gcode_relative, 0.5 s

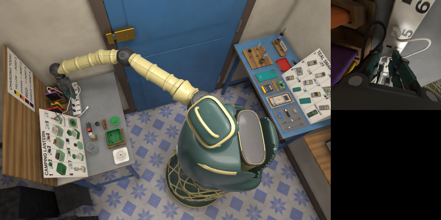R 936 -448 885, -10 33 -94, -96 -28 1, 26. Base. Camera 252 319 2322, 1 -41 -91, -100 1 -1

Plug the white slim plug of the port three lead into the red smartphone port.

G91 G1 X-3.7 Y1.2 Z61.7 A-1.8 B0.7 C-1.8 S26.1
